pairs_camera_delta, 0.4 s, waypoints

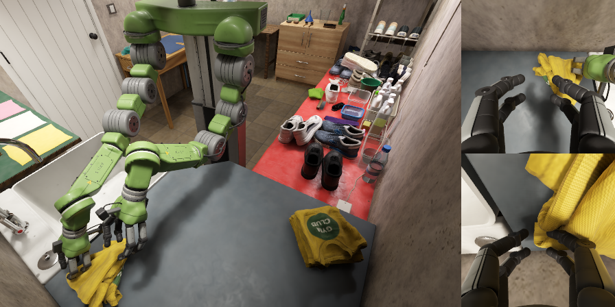R -504 365 710, -29 89 37, 77 44 -47, 28, tips 18 -22 146, 18 21 146, -18 21 146, -18 -22 146. L -296 250 597, -31 93 18, -83 -36 43, 43, tips 18 30 147, 18 -30 147, -18 -30 147, -18 30 147. Base. Camera 1621, -5 -72 -69

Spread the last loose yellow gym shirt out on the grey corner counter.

R: position x=+2 y=+3 z=+0 rotation rx=+0.8 ry=-0.1 rz=+0.8 grip=+9 thumb thumb_x=+0 thumb_y=-4 thumb_z=+0 index index_x=+0 index_y=+5 index_z=+0 middle middle_x=+0 middle_y=+5 middle_z=+0 ring ring_x=+0 ring_y=-5 ring_z=+0 | L: position x=+0 y=+0 z=+0 rotation rx=+0.7 ry=+0.1 rz=-0.2 grip=+1 thumb thumb_x=+0 thumb_y=+0 thumb_z=+0 index index_x=+0 index_y=+0 index_z=+0 middle middle_x=+0 middle_y=+0 middle_z=+0 ring ring_x=+0 ring_y=-1 ring_z=+0 | base forward=+0 left=+0 turn_left=+0.0
